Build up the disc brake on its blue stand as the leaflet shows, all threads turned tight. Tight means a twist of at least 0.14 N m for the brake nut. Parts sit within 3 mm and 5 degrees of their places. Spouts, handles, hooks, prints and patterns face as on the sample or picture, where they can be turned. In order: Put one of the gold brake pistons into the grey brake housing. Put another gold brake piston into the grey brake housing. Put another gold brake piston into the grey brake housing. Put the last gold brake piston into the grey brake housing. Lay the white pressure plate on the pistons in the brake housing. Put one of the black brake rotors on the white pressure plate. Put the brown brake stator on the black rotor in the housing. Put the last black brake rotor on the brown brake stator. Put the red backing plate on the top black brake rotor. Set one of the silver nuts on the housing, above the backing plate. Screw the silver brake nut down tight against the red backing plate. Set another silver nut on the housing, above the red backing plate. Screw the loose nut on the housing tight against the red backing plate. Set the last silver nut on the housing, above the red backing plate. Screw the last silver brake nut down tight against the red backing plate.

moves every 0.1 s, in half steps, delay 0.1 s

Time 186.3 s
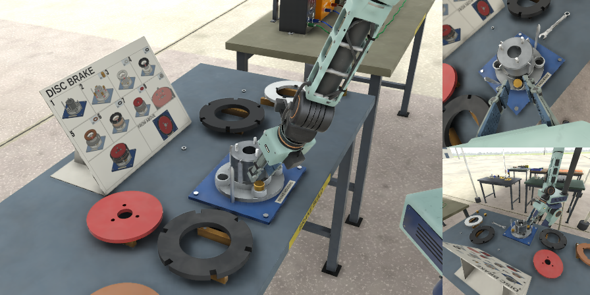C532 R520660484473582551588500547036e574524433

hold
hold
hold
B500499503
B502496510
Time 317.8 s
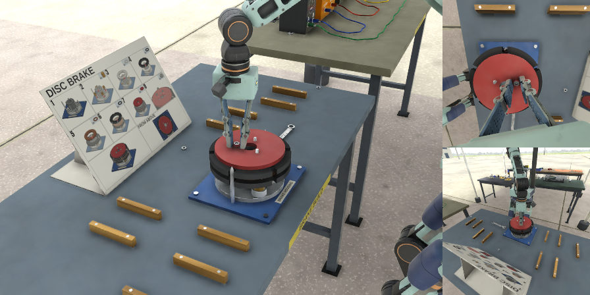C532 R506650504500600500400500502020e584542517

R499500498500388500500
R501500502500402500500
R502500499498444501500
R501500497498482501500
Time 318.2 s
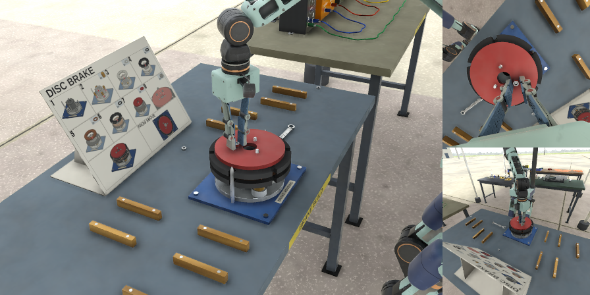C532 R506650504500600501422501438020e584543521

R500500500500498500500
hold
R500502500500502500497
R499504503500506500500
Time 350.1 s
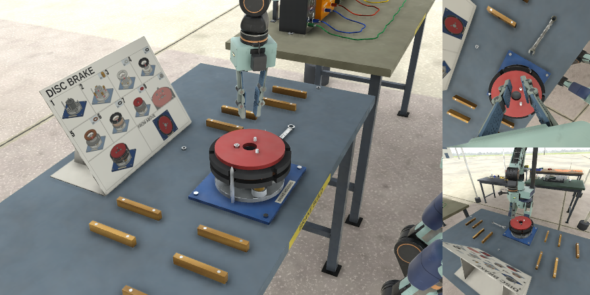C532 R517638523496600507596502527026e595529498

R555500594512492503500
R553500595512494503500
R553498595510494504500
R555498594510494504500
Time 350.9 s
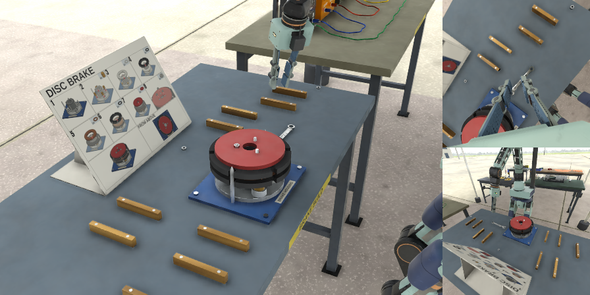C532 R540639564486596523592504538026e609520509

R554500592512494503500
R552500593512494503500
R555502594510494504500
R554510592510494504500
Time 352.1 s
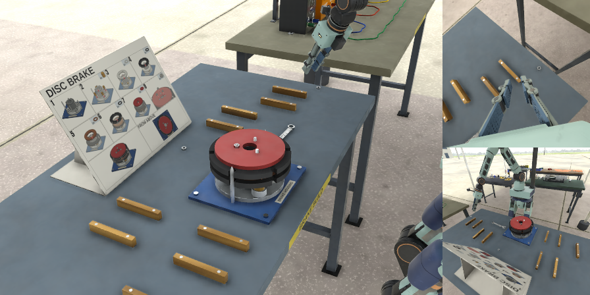C532 R573655622473587542585502552026e622527546

R544560573509494505500
R536556565509494505500
R528550556508496503500
R512540538
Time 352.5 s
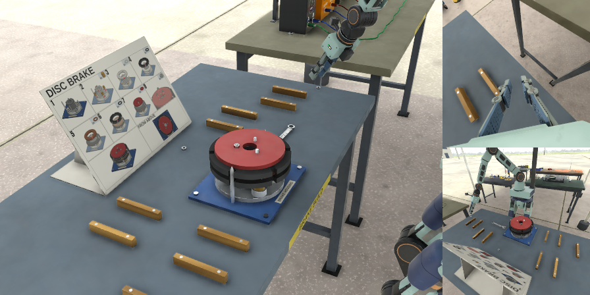C532 R581668638468583546583501556026e633538565

R500532522
R498518510
hold
hold
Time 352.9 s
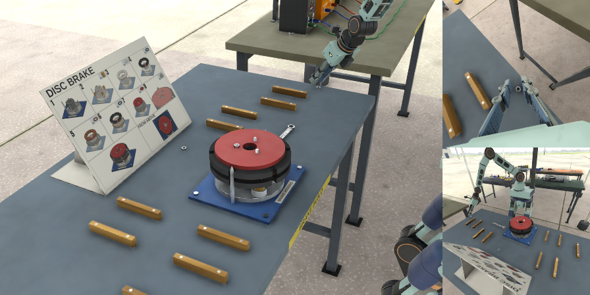C532 R583675644467582547583501556026e634545571

hold
R500502496500496500500
R503504492502492499500
R506508489502490499500
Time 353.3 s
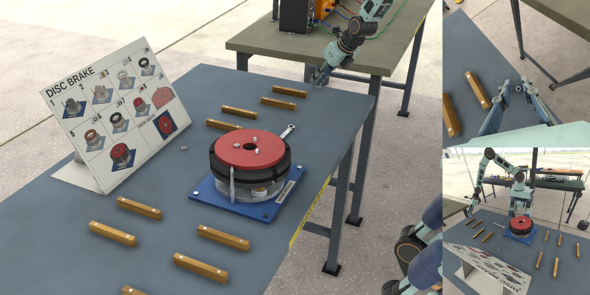C532 R583675644466582547581501558026e635545571

R504510490500490500496
R502514495500492500500
R501516497
R499510498
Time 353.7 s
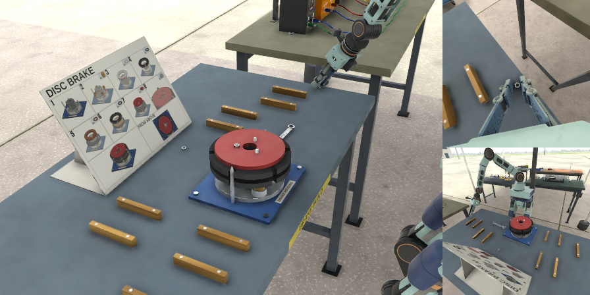C532 R584678642464582545578500563022e639546573

hold
hold
R500500500500500500487
hold
hold
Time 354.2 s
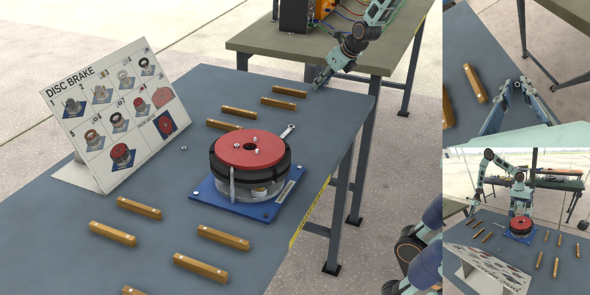C532 R584679642464582545578500563022e639547574

hold
hold
hold
R500490500500500500496
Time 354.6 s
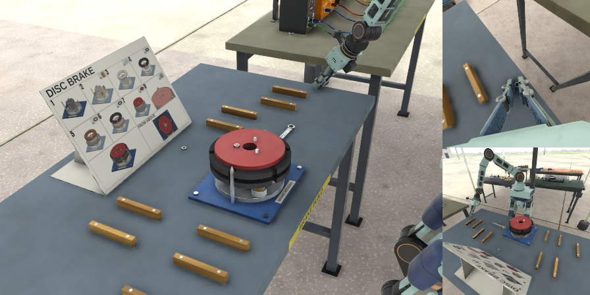C532 R584679642464582545578500563012e639547574

R500472500
R500460500
R500460500
R500472500
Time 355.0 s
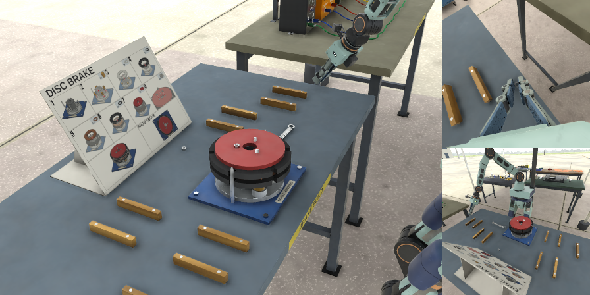C532 R584672642464582545578500563012e640544572

hold
R500498500
hold
hold
R494494485500498500500
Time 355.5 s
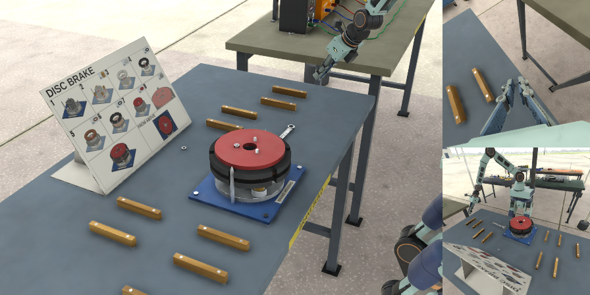C532 R584670642464582545578500563012e641541570

R484486468500496500500
R474476448500492500500
R466472434500490500500
R458466422500488500500
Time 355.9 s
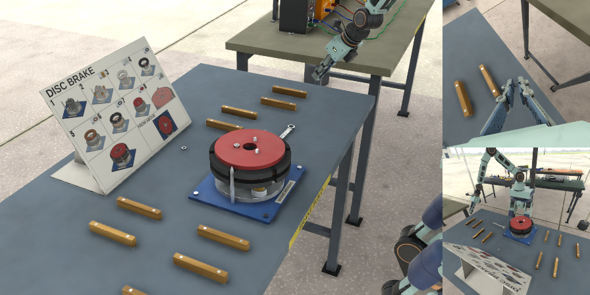C532 R581667635462582544576500565012e640538566

R456464417500486500500
R455462415497486499500
R455462413497486499500
R455464413498486501500
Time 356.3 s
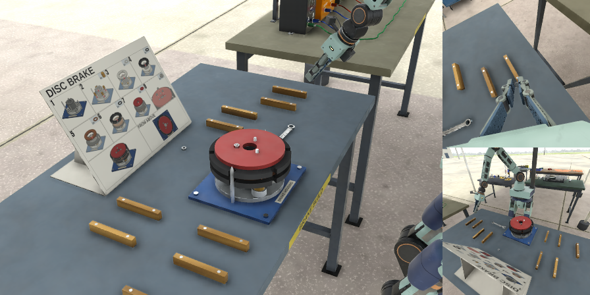C532 R572659617458582540569500572012e636529556

R454464413500486500500
R455462415500486500500
R455462413498486501500
R454464413498484501500
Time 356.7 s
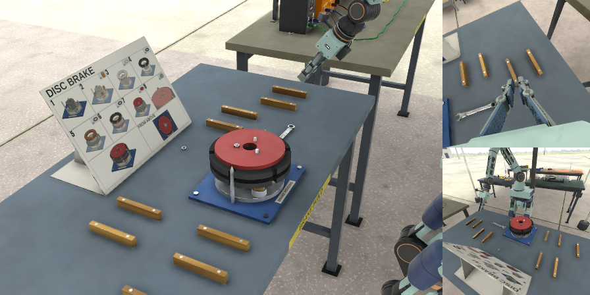C532 R562651598455582536561499579012e633521543

R454466411500484500500
R453472409500486500500
R452478407500486500500
R452488407500484500500
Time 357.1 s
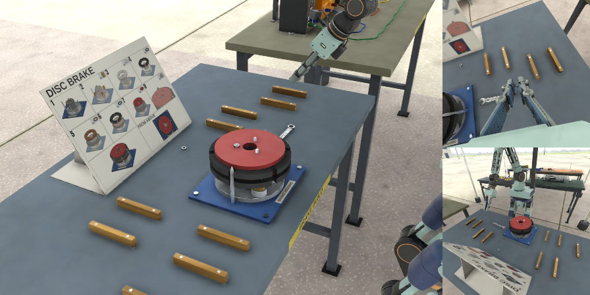C532 R552644579451582530552500585012e631516530

R452494407498484501500
R452498407498486501500
R451498405500486500500
R450500406500484500500
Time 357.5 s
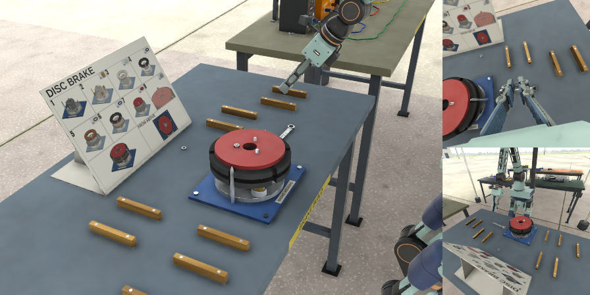C532 R542642558448582524543500591012e626514520

R450500406500484500500
R451500405500484500500
R453498405500486500500
R452500407498486501500
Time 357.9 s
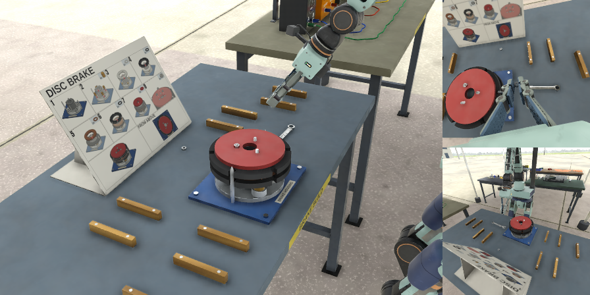C532 R531642535445582518531500595012e619514507

R452500407498484501500
R458500416500486500500
R465502428500488500500
R477512451500492500500
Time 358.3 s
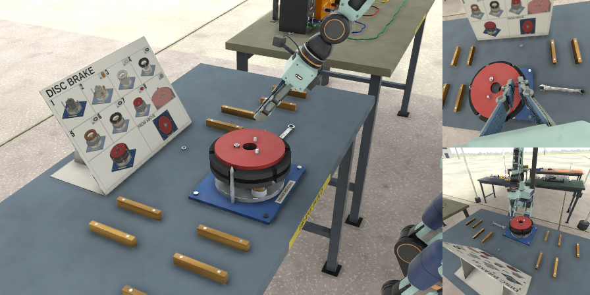C532 R522642518444582512522500598012e615516500

R488520477
R494514492
hold
hold
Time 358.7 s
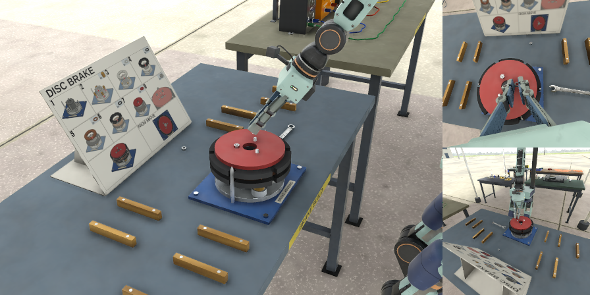C532 R519645511444582511519500598012e611518497

hold
hold
R502502499
R505506496
R506508493500498500500
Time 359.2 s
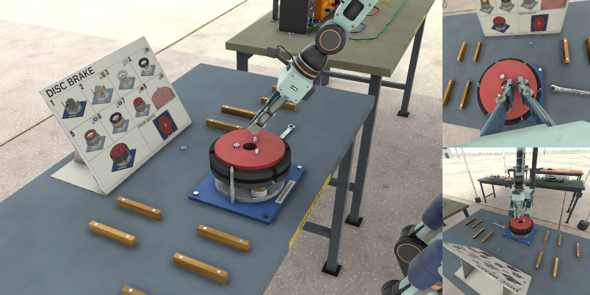C532 R519645511444582510519500598012e611518497

R504508494
R503510497
R502510499
R498508501
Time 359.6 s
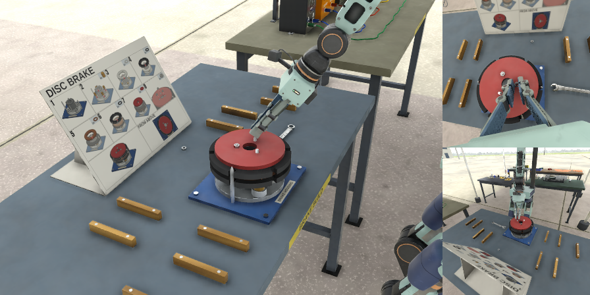C532 R520647510444582510518500598012e611518497

R496506502
R496504502
R498504501
R500504500
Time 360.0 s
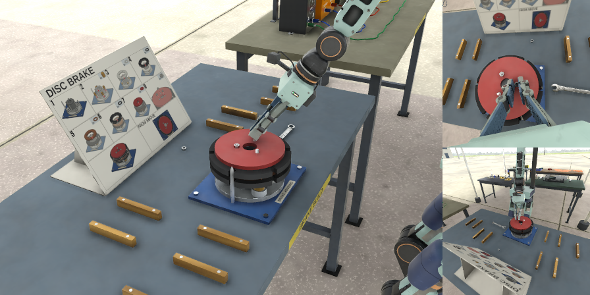C532 R519648511444582510518500598012e609519498

R502504499
hold
hold
R502502499500500500511
hold
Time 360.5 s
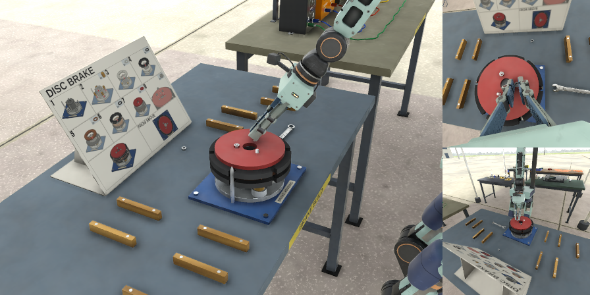C532 R519649510443582510518500598012e609519498

hold
hold
R498500501500500496500
R498502501498500486500
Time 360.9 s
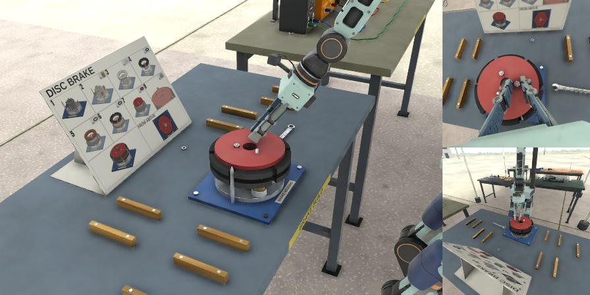C532 R520649510443582510518500598023e609519498

R497502499494500476500
R496502500494500470500
R496502502494500466500
R497504499493500464500e463526474
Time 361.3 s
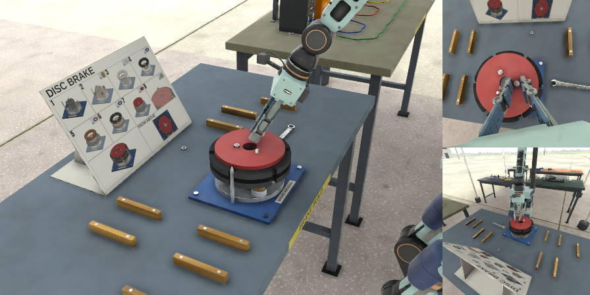C532 R519649510457590507518500598023e606521494

R498504501493500464500
R498502501493500464500
R498502501494500466500
R498502501494500470500
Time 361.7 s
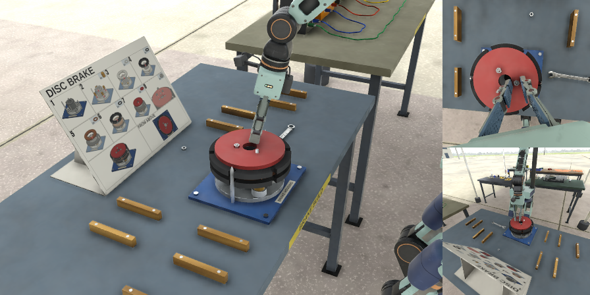C532 R519650511487599502518500598023e595530490

R500504500497486477497
R502502499499446487500
R502500499500408496500
R500498500500392500500
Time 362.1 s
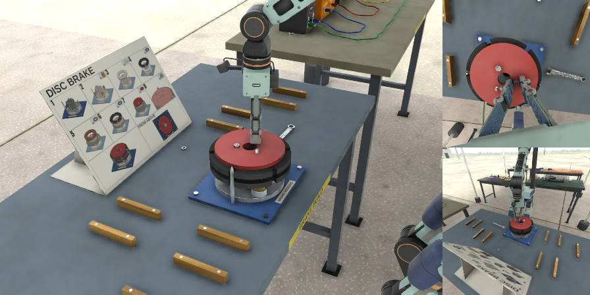C532 R519650511501600500500500600020e590534493

R500500500498388501500
R500502500498388501500e504496529
R500500500500388500500
R499500498500388500500
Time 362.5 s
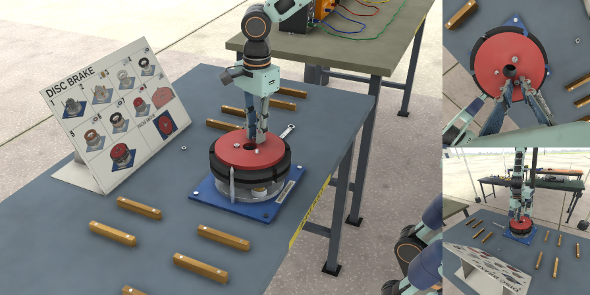C532 R519650511500600500426500568020e591532500

R500500500500388500500
R500500500500390500500
R499500498500402500500
R500500500500444500500
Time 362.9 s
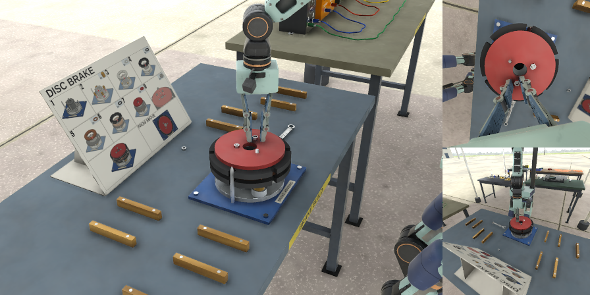C532 R519650511500600501400500491020e592532507

hold
R500500500498498501500
hold
hold
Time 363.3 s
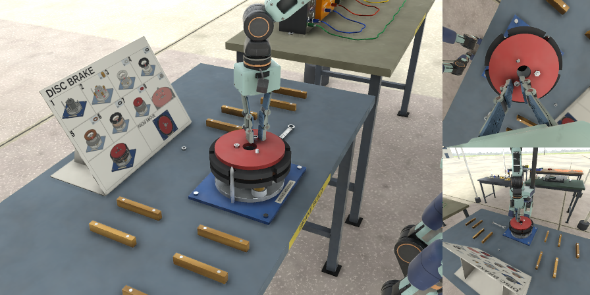C532 R518650511500600500406500466020e592532509

R499500503500506500497
R497500503502508499500
R499502503502506499491
hold
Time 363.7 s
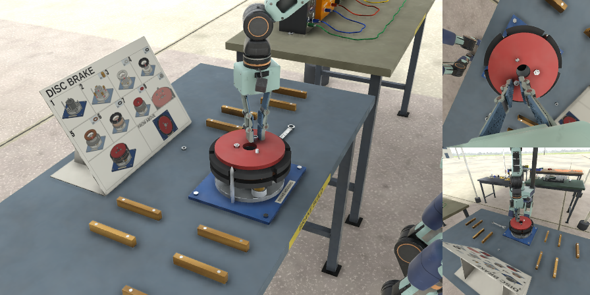C532 R518650511500600500405500469017e592532509

R501500502
R501500502500508500500
R501500502500546500500
R501500502500588500500
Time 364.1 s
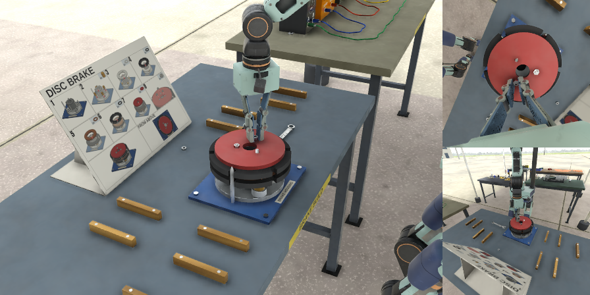C532 R518650511500600500404500472013e592532509

R501500502500608500500e496500465
R501500502500612500500
R501500502500612500500
R501500502500612500500
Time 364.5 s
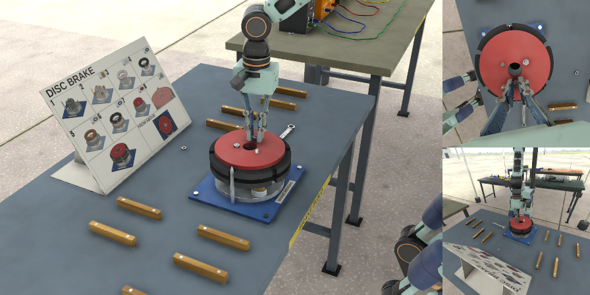C532 R518650511500600500410500543013e591532503

R499500503502612499500
R499500503502612499500e494508461
R499500503500612500500
R499500503500610500500
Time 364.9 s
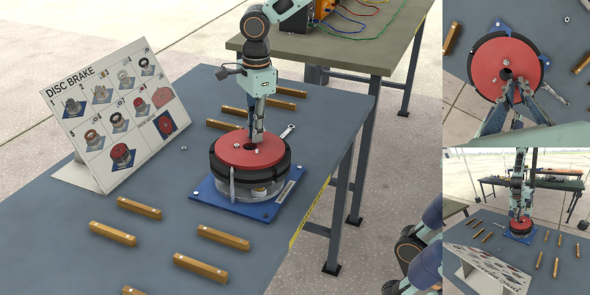C532 R518651511500600500472500596013e590533496

R500500504500610500500
R500500504503610501500
R500500504503612501500e496512460
R500500504500612500500
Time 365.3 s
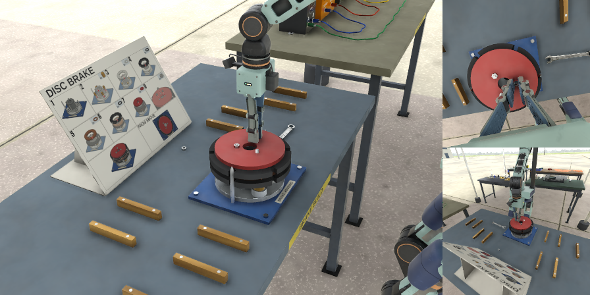C532 R518651511500600499553500585013e589535489

R500498504500612500500
R500498504502610499500
R500498504503612501500e495518458
R500498504503612501500
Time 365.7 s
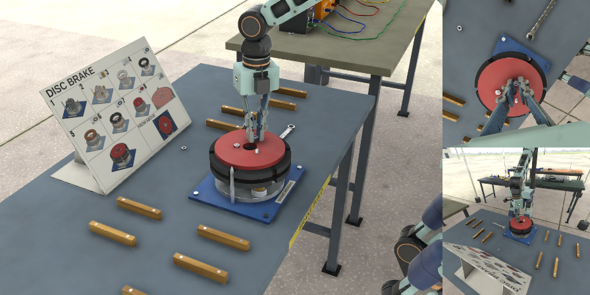C532 R518651511500600499598500518013e588538482

R500498504502612499500
R500498504500612500500
R500498504503610501500
R500498504503604501500e495524463
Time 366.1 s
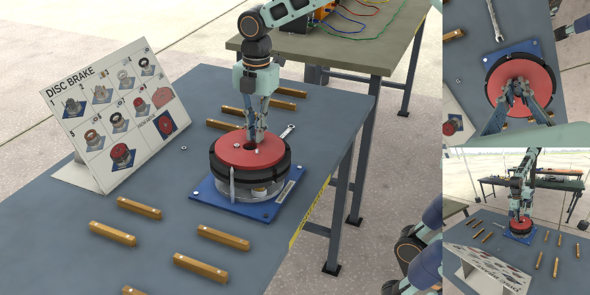C532 R518651511500600499572499431013e587543473

R500498504502566499500
R500498504502516499510
R500498504503458501508
R501498502500410500500
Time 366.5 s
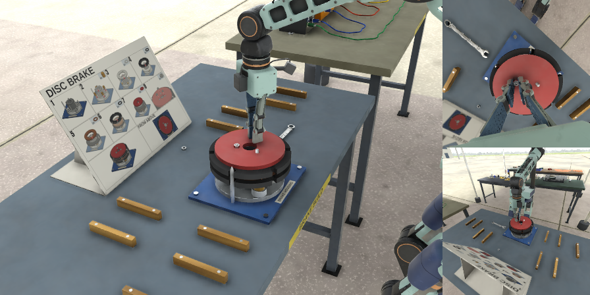C532 R518651511500600500542500409015e586545470

R502500499499390498500
R500502500500390500500
R499500498500388500500e505484528
R500498500500388500500
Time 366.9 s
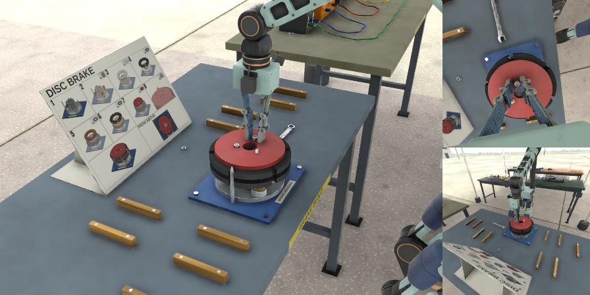C532 R518651511500600500592500461021e588540477

R500500500500388500500
R500500500500390500500
R500500500502390499500
R499500498500388500500
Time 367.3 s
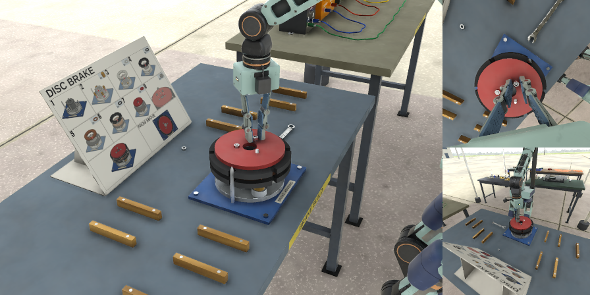C532 R518651511500600500591500542021e589537484

R499500498499388498500e502490530
R500500500499390498500
R500500500500388500500
R500500500500388500500
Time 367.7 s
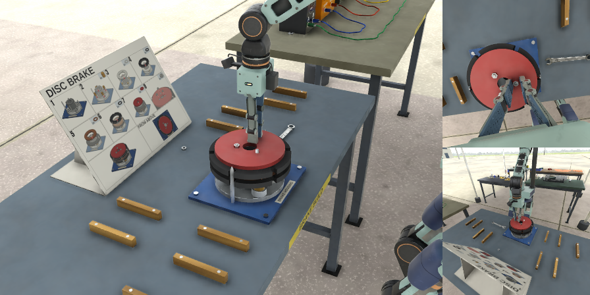C532 R518650511501600500530500595021e589534491

R500500500500388500500
R500500500500390500500e505496526
R502500499500390500500
R501500497500388500500
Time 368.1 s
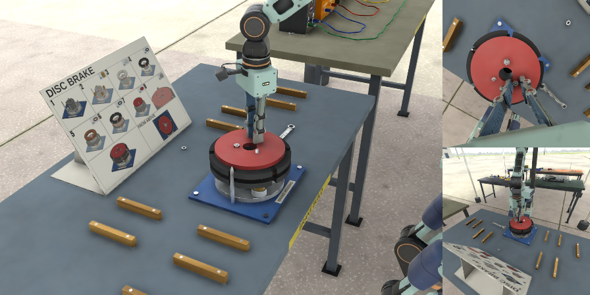C532 R518650511500600500440500580021e591533499

R500500500500388500500
R500500500500396500500
R500500500500436500500
R500500500500478500500
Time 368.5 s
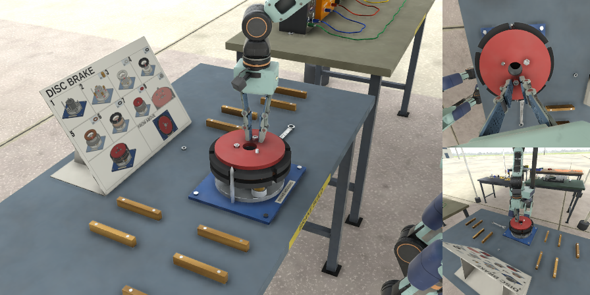C532 R518650511500600500402500521021e591532505

hold
hold
R500500500500502500489
hold
